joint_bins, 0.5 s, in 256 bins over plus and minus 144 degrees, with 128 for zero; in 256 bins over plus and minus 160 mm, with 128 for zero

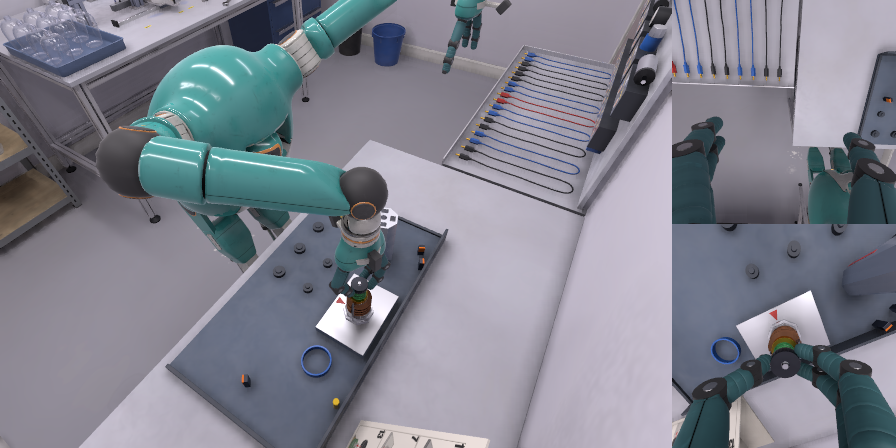R joints 147 66 -121 85 -56 77 146, 567 -240 129, 1 0 -100, 35 94 1, 22, tips 0 -20 145, 12 19 146, -12 19 146. L joints 146 84 -88 81 -66 115 -58, 485 348 301, 0 0 -100, 0 -100 0, 126, tips 0 75 145, 12 -74 147, -12 -74 147. Torso joints 394. Base. Camera 748 -564 728, -38 54 -76, 83 55 -2

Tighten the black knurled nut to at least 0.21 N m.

128 128 127 128 128 128 135 62 128 112 133 128 141 131 128 140 131 128 128 128 128 128 128 128 255 128 128 128 128 128 128 128 128 128 128 128 128 128
